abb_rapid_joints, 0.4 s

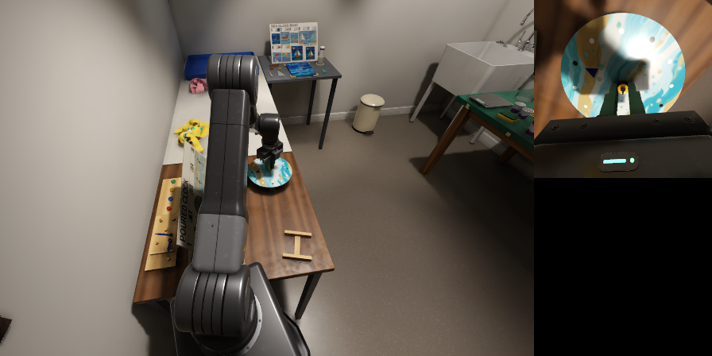R joints 28 61 68 0 51 134, 559 -344 72, 0 0 -100, 31 -95 0, 16. Torso joints 533. Base. Camera -95 -35 775, 62 -28 -73, -41 -91 0
MoveAbsJ [28.3,61.5,67.8,-0.1,50.9,133.6], vmax, fine, tool0;
g_MoveTo 15.6;
Set_torso [533.2];
Set_base [0.0,0.0,0.0];

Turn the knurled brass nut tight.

MoveAbsJ [28.3,61.6,67.8,-0.2,50.7,166.2], vmax, fine, tool0;
g_MoveTo 0.0;
Set_base [0.0,-0.1,0.0];
